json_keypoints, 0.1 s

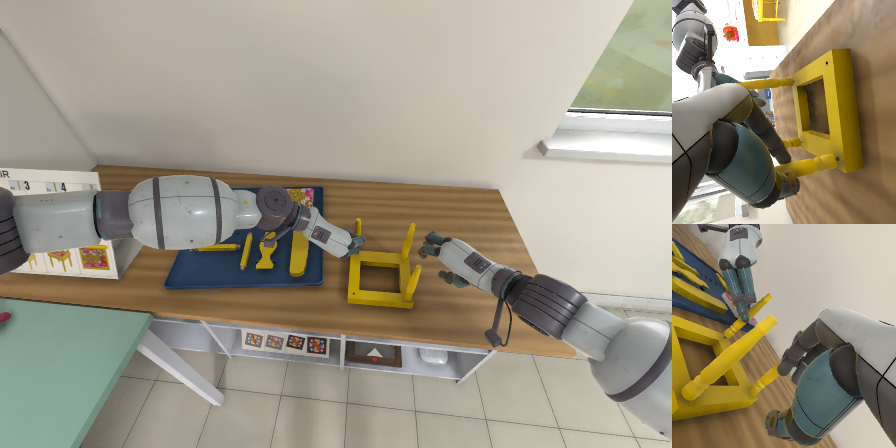R 620 -194 118, 54 17 -83, 56 66 50, 46, tips 22 25 153, 30 91 154, 5 91 154. L 689 9 109, 64 -51 -57, 64 77 2, 5, tips 23 -39 154, 24 -73 155, 9 -55 83. Base. Head 6 46. Camera 185 8 685, 69 7 -72, 10 -99 0
{"right": {"points": [555.2, -214.7, 217.4, 601.3, -215.8, 101.9, 638.1, -172.4, 134.8], "thumb": [21.5, 24.7, 152.7], "index": [30.0, 91.1, 154.2], "middle": [5.3, 90.7, 154.2]}, "left": {"points": [612.5, 70.2, 177.6, 697.3, 18.3, 109.3, 681.7, -0.7, 108.8], "thumb": [22.7, -38.9, 153.8], "index": [24.1, -72.9, 154.9], "middle": [8.7, -54.8, 82.6]}, "base": [0.0, 0.0, 0.000], "head": [0.105, 0.803]}

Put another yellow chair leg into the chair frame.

{"right": {"points": [555.3, -214.4, 217.8, 601.3, -215.5, 102.2, 638.2, -172.1, 135.2], "thumb": [21.4, 24.8, 152.7], "middle": [5.4, 90.2, 154.2]}, "left": {"points": [612.6, 70.2, 175.8, 695.8, 16.5, 107.4, 683.1, 1.1, 106.9], "thumb": [23.2, -44.8, 152.5], "index": [24.9, -67.8, 153.5], "middle": [8.7, -54.9, 82.0]}}
